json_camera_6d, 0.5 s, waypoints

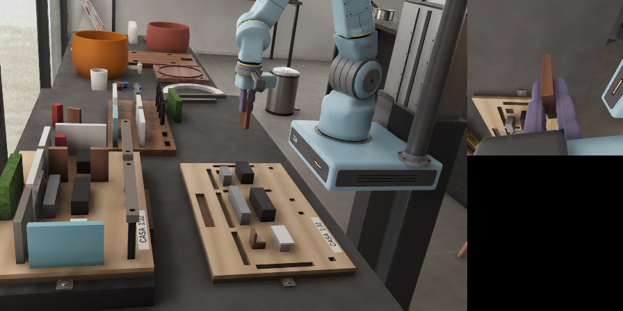R 29 -128 1287, -11 91 40, 87 -11 47, 10. Base. Camera 508, 11 -91 -40
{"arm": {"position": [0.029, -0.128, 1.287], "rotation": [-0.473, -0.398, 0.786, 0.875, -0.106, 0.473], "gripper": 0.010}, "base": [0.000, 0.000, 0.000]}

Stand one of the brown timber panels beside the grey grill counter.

{"arm": {"position": [0.019, -0.080, 1.159], "rotation": [-0.884, -0.270, 0.382, 0.455, -0.311, 0.834], "gripper": 0.007}, "base": [0.000, 0.000, 0.000]}
